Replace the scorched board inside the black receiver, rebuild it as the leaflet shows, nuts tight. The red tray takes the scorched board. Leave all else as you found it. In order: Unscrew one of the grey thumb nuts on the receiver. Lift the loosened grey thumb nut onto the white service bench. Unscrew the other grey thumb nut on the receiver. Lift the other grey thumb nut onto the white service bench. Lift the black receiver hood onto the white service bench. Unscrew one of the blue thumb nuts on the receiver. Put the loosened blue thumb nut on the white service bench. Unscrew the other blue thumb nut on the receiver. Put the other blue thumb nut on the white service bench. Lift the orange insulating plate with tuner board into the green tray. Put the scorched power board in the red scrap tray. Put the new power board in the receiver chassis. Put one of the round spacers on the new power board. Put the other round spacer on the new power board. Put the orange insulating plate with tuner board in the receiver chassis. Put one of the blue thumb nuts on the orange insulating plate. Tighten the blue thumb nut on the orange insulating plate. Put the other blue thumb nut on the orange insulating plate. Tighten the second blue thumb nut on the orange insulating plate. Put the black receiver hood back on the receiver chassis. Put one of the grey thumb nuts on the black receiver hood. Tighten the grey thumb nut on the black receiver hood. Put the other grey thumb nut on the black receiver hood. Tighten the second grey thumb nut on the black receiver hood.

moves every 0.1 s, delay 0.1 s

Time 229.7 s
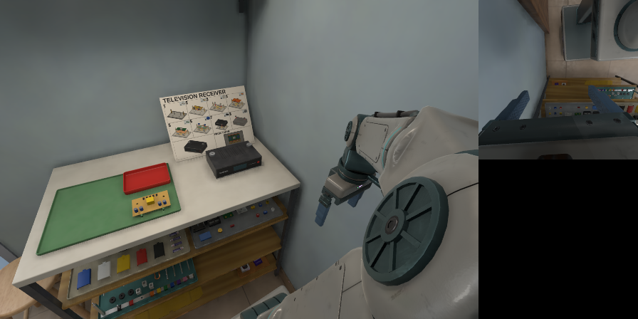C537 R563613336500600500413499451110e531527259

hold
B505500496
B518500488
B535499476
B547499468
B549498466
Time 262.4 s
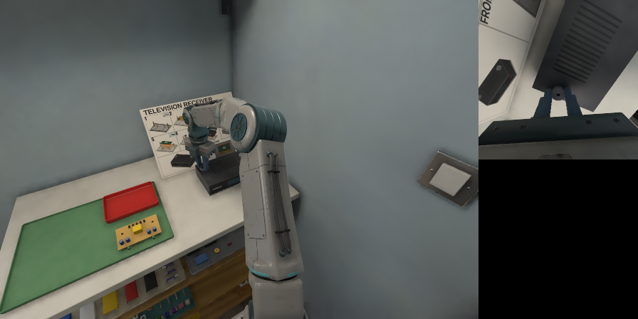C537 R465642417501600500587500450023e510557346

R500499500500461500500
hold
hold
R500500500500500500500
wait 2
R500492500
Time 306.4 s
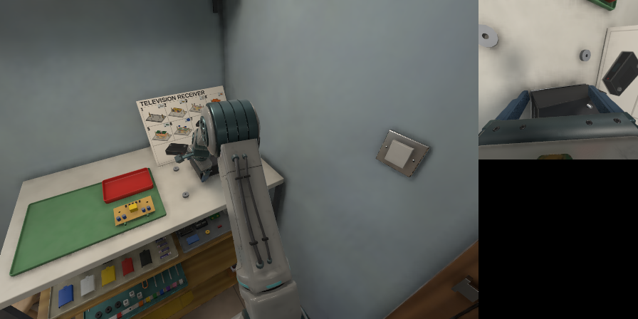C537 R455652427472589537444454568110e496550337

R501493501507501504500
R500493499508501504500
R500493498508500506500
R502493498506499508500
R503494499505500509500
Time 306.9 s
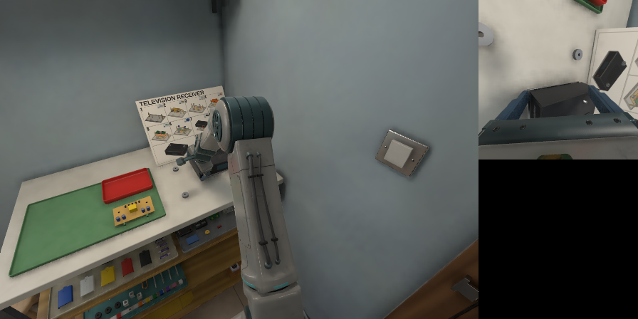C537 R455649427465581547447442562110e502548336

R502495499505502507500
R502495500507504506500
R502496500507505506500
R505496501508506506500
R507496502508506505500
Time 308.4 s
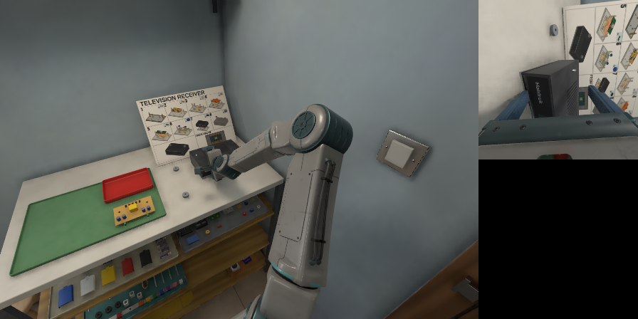C537 R469645430457550575475413544110e541557342

R512498506506499503500
R510497504507500503500
R509497503508500503500
R508497501508500503500
R506496500508500504500
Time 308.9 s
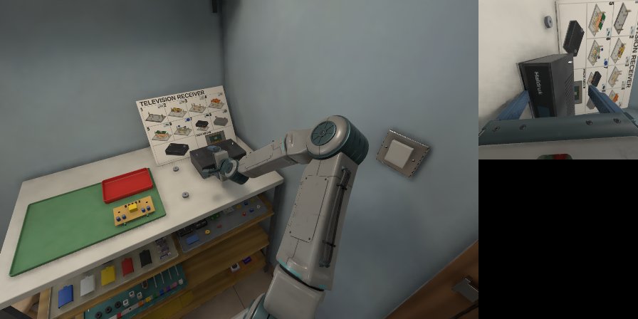C537 R474644432453540579480408534110e552564343

R504496499508500504500
R502497499507500503500
hold
hold
R500498502501500500500
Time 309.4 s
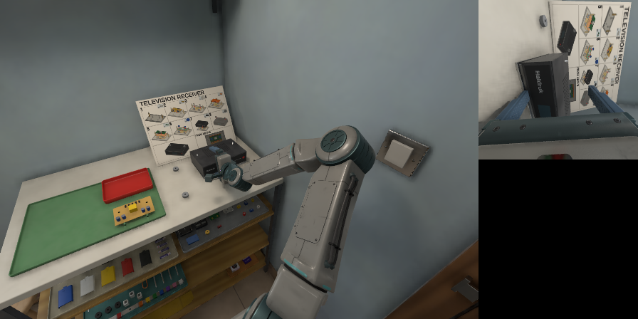C537 R475644431452530582484405526110e559570344

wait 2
R501500501502499501500
R501501500503498501492
R501504499
R501505499501499500486
R501505499
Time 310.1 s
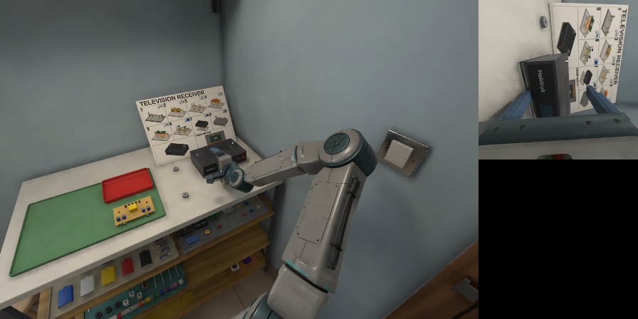C537 R475645431450528582485404524103e561573345

R501505499501500500488
R501505499
R501505499500500500489
R501504499
R501503499501500500491
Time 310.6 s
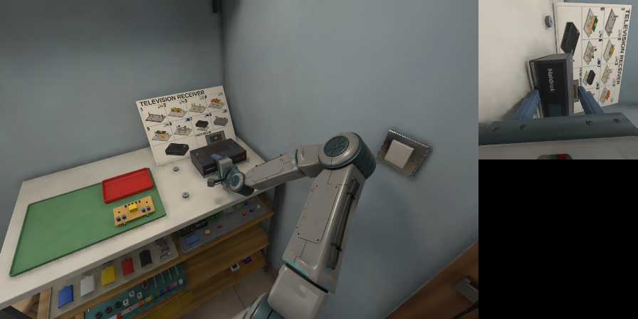C537 R476648430450528582485404524071e562575346

R501502499
R501501499502500501500
R501500499
R501499499501500500460
R500499499501500500460
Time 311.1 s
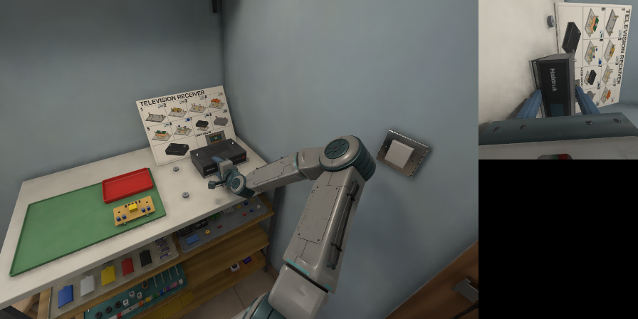C537 R476649430450527582486404523062e563578346

R500499500501500500490
R500498500501500500490
R500498500500500499490
hold
hold
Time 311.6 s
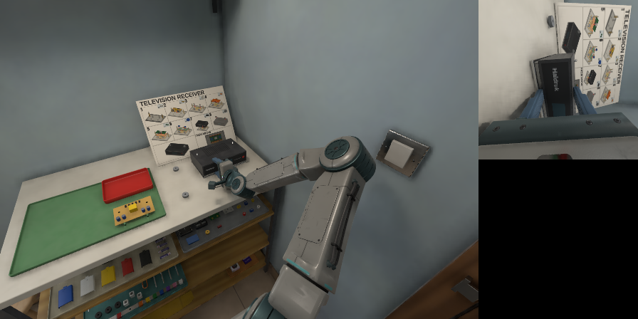C537 R476649429449527582486404523055e563578346

hold
hold
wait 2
R500500500503500501500
R500501499505500503500
R500500499505500502500
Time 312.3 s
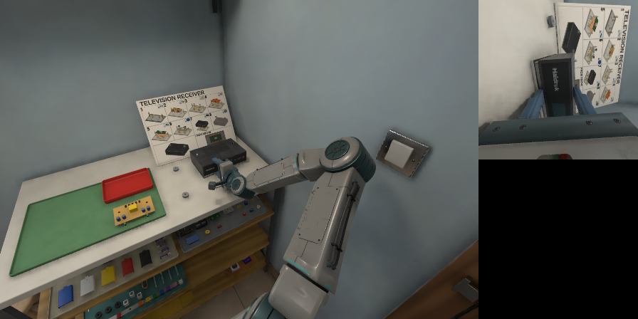C537 R476650429449525583487403521055e564579347

R500497500503500501500
R499495500
R500494500
R500492500
R500488500
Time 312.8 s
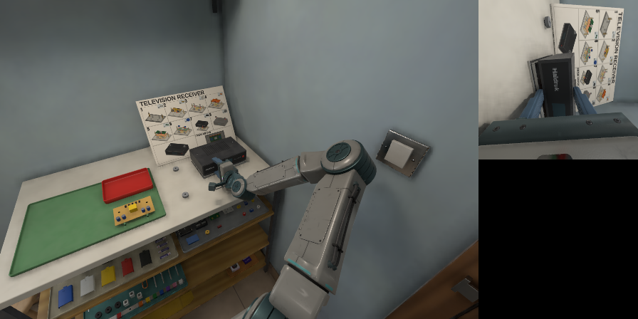C537 R476648429449522583489402518055e565581347

R500477500
R500466499
R500459499
R500461499
R500475500502500500500
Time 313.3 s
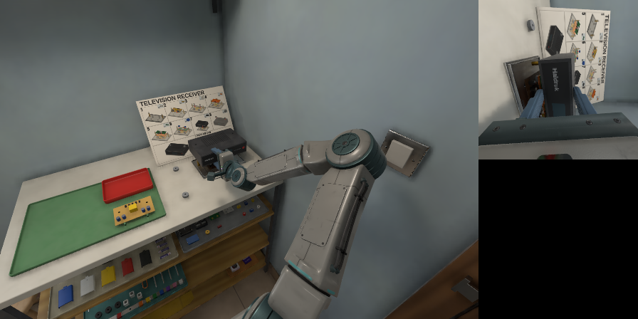C537 R476634429449522583489402518055e564571342

R499489500
hold
hold
hold
R502491497494500496500
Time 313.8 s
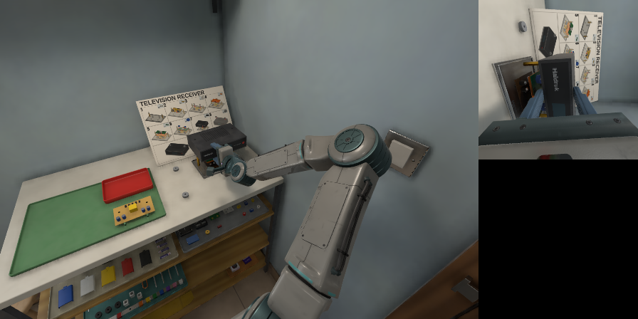C537 R476630429449521583489402517055e563566339

R504483495487500492500
R504475492484500489500
R504477491485500489500
R505479492485500490500
R504479491485500490500
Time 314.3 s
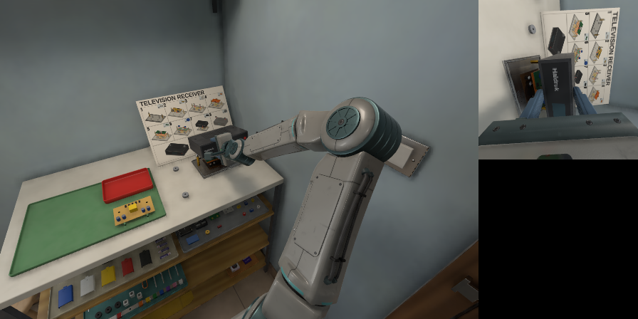C537 R478622426454547575475412540055e551547326

R504481491484501489500
R503483491484500489500
R503485491485500490500
R505488491485500490500
R504490490485500489500
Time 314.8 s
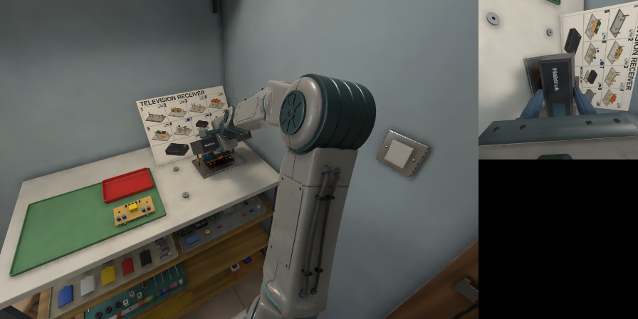C537 R480614422464574557462432563055e529533313

R503492490484500489500
R504494490484500489500
R505497490484500490500
R505499488484500490500
R505501486484501490500
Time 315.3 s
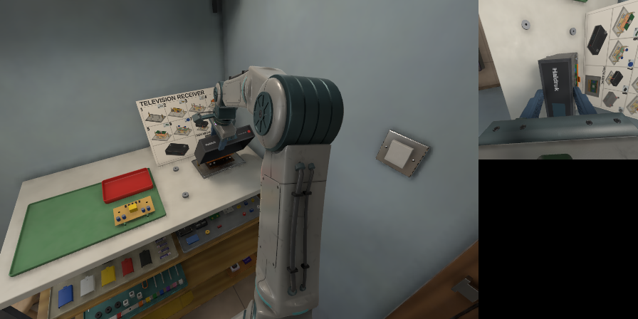C537 R482610416479592533452461579055e520533315

R506505486484501489500
R506507485484501489500
R508512483484501489500
R508515481483501490500
R509517480483501490500e496513520
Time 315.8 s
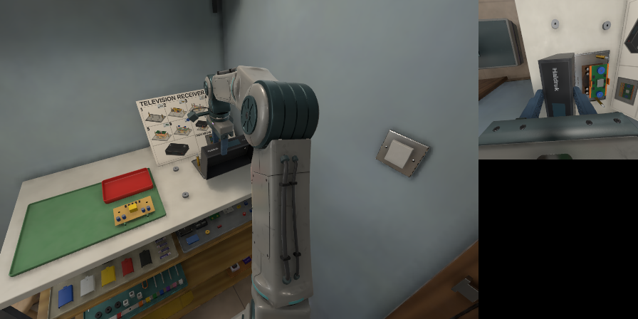C537 R484613409496600508450491586055e515538323

R509519481484501491500
R507521484488501493500
R504521489492500495500
R502518495496500497500
R501512499
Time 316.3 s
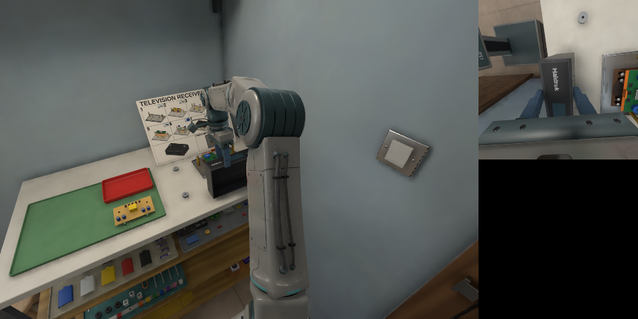C537 R488622401509598484452519586055e513543331

R500506500
R499502500500500500519
hold
hold
hold
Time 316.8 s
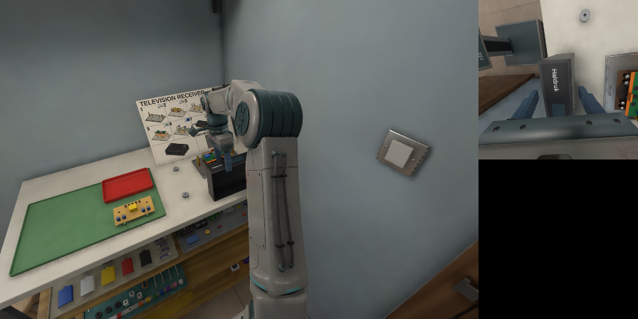C537 R488626400510598482452521585074e513544332

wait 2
R500489500
R500478500
R500470500
R500473499
R501483500
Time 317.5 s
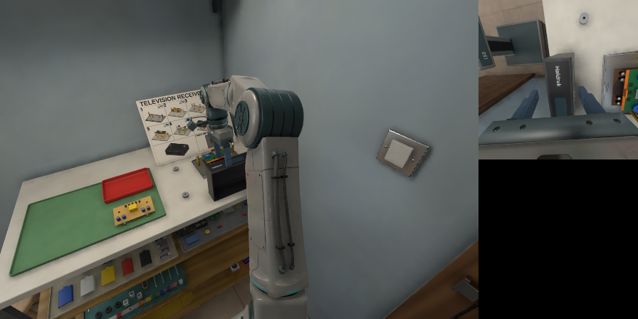C537 R488619401510598482452520585074e513543331

hold
R500500500
hold
hold
B504500500
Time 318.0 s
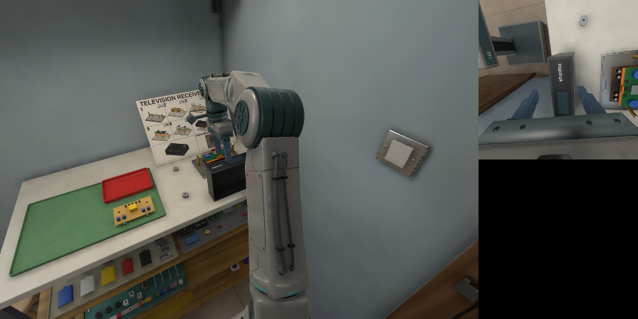C537 R488615400510598482452521585074e513542330

B516500500
B533500500
R499501502 B547500500
B555500500
B554500500
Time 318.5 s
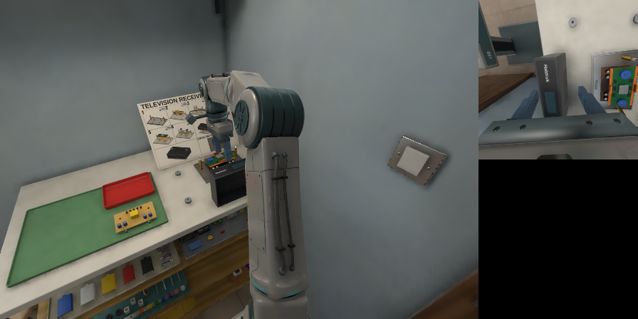C537 R488615400510598482452520585074e513542330

B547500500
B533500500
B516500500
hold
hold
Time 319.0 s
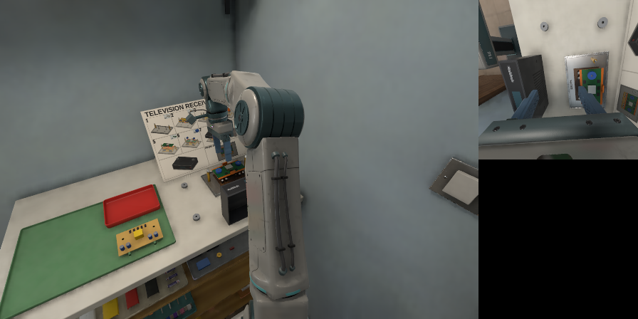C537 R488615400510598482452521585074e513542329

hold
hold
hold
hold
R496510509503514501460
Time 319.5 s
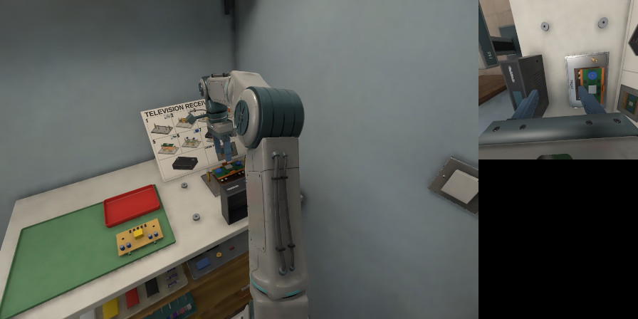C537 R488615400510598482452521585074e513542330

R492520519505529502500
R489528526507539502500
R489529528508541502500
R489529527509542500500
R490529527509542499500
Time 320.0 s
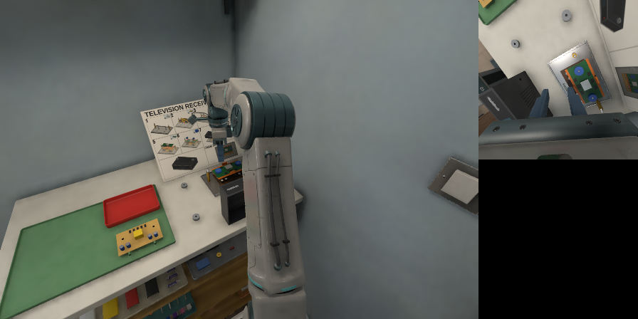C537 R484624409501599488495512599034e510546335

R491531525508537498500
R493529520507531498500e489512511
R496520512504519499500
hold
hold
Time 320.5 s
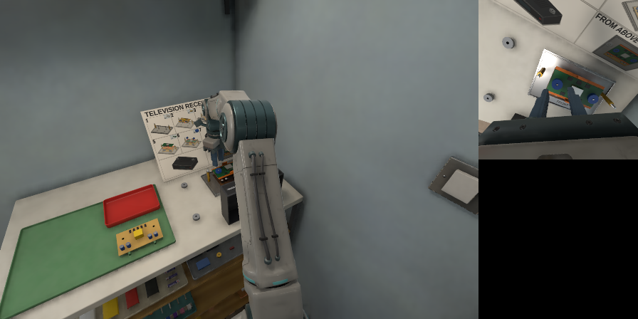C537 R481638420500600499551501586034e505552340

hold
hold
R500513498500504500500
R500526495500507500500
R499530496500507500500
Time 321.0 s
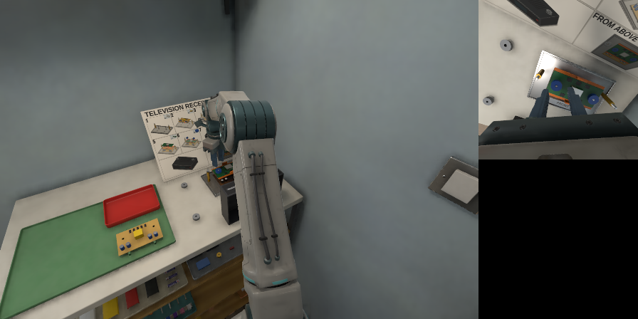C537 R481639420500600500553500585034e504552340

R499522498
R500511500
R501505500
hold
R500500500500500500485
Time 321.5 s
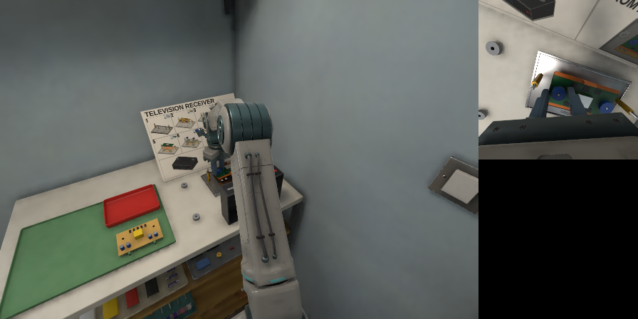C537 R480649419500600500558500582034e503554342

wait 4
R500500499500500500494
hold
hold
R500500500500476500500
R500500500500452499500
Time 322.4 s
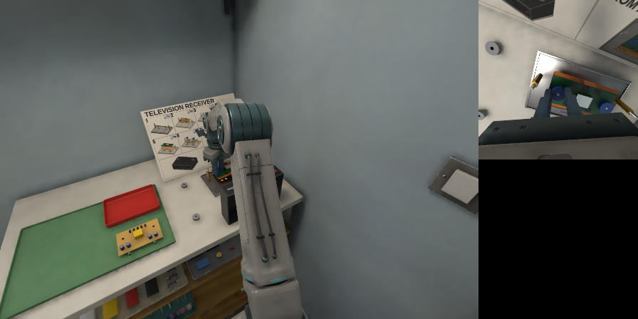C537 R480649419500600500558500582023e503554342

R500500500500438499500e517502505
R500500499500438500500
R500500499500438500500
R500500499500438500500
R500500499499437500500e518506506
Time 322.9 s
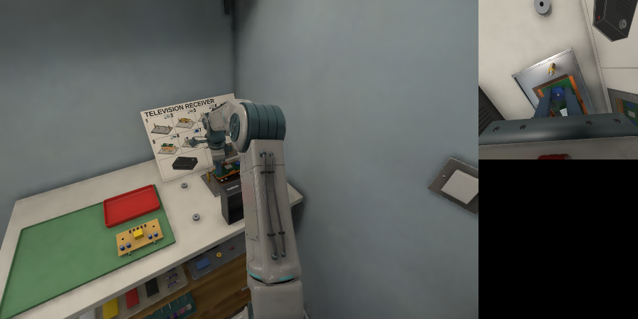C537 R480649419500600500468500595023e510555344

R500500499499437499500
R500500499499438499500
R500500499499438499500
R500500498499438499500e518509507
R500500498499438499500
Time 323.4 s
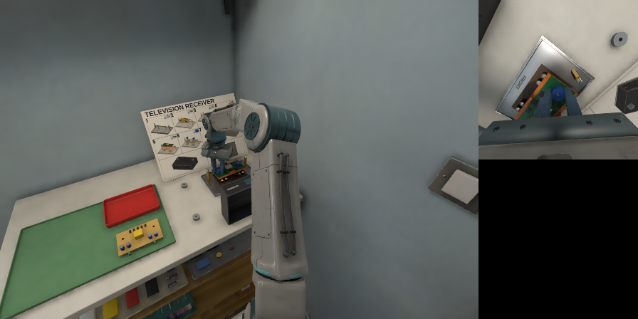C537 R480649419500600500401500517023e518557346

R500500498499438499500
R500500498499437499500
R500500498499437499500
R501501499499438499500e516512507
R501501499499438499500
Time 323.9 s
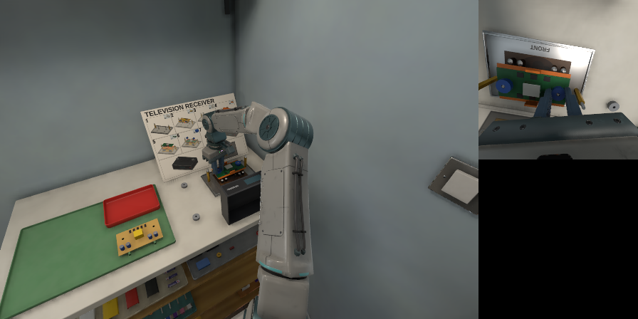C537 R480649419500600500431500428023e526562349

R501501499499438499500
R501501499499437499500e514514506
R501501499499437499500
R501501499499438499500
R500501499499438499500e512514506
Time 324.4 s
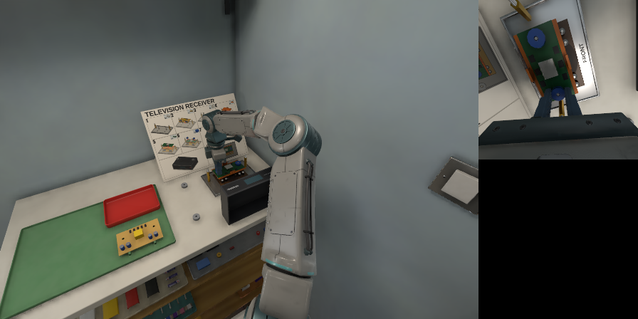C537 R480649419501600500540500409023e533568353

R500501499499438500500
R500501499499438500500
R500501500499438499500e509516506
R500501500499441499500
R500501500499461500500
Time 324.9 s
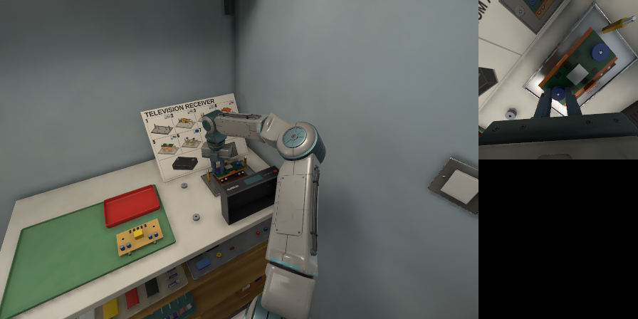C537 R480649419501600500600499491023e539575356

R500501500500483500500
hold
hold
R500501500500524500511
R500501500500548500500e493490497
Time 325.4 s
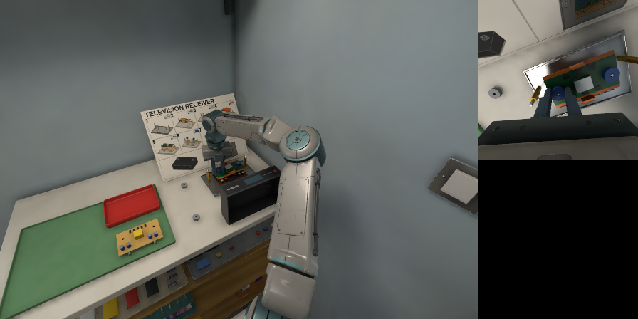C537 R480649419501600500596499526023e540577357

R500500500500562500500
R500500500500563500500
R500499500501563500500e490487494
R500500500500563500500
R500500499500562500500
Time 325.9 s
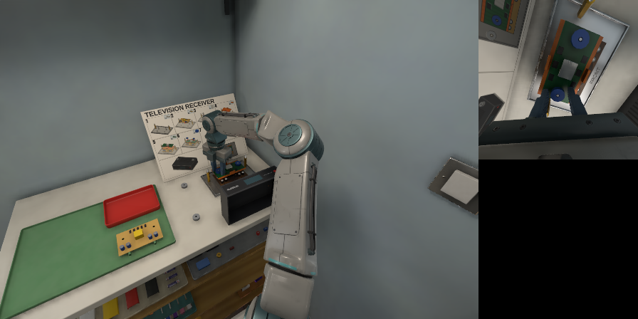C537 R480649419501600499584499445034e536571354

R500499500500562500500
R499499499501562500500e488487494
R500499500501562500500
R500500500500562500500
R500500501500562500500
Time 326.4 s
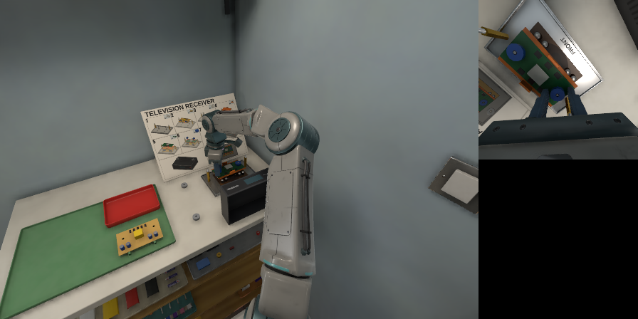C537 R480649419501600500492500400034e530565351

R500500500500563500500e487490494
R500500500501563500500
R501499500501562500500
R499499500500562501500
R500499500500562501500e486493494
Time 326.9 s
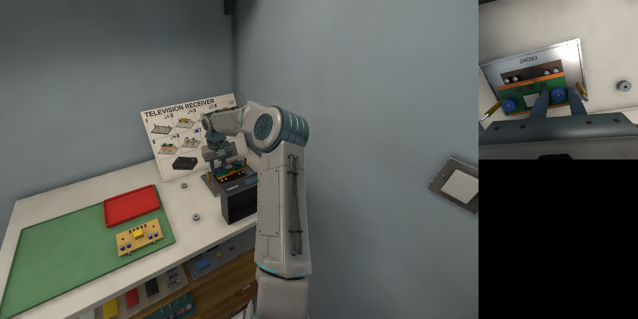C537 R480649419501600500405501470034e522560348

R500500500500562500500
R500500500500562500500
R500500500501562500500
R501500500501562500500e486494495
R500499499500562500500
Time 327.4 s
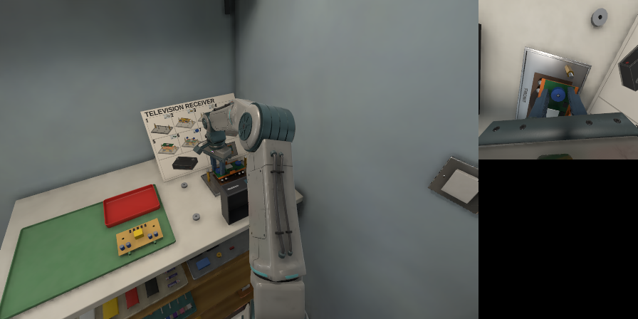C537 R480648419500600500421500561034e514556345

R500500499500563500500
R500500500500563500500
R500500500501562500500e485497495
R500499501501558500500
R500500500500538500500
